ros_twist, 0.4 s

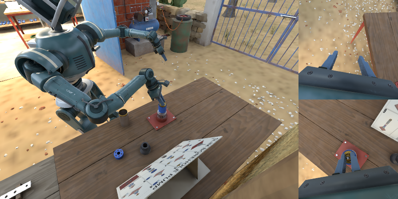R 575 -56 156, 46 0 -89, 1 -100 0, 15. L 530 440 197, 47 20 -86, 40 -91 1, 64. Base. Camera 603 -638 725, -14 71 -69, 98 18 -1

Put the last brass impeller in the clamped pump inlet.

right_twist: {linear: {x: 0.000, y: 0.000, z: 0.050}, angular: {x: -0.01, y: 0.00, z: 0.00}}
right_gripper: {position: 0.034}
left_twist: {linear: {x: 0.000, y: 0.000, z: 0.000}, angular: {x: 0.00, y: 0.00, z: 0.00}}
left_gripper: {position: 0.064}
cmd_vel: {linear: {x: 0.000, y: 0.000}, angular: {z: 0.000}}
